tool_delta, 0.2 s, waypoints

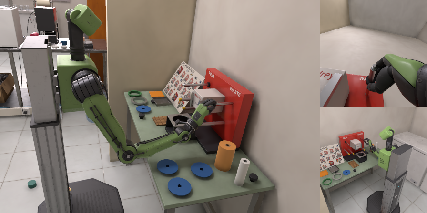R 310 510 1087, 79 -11 60, 5 -97 -23, 21, tips 15 27 125, 23 65 126, 6 60 125, -10 43 56. Base. Camera 775, 3 44 90, 100 -8 0

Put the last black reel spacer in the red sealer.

R489499527497503507485t500511497i500496499m500496498r500500500 B500500500
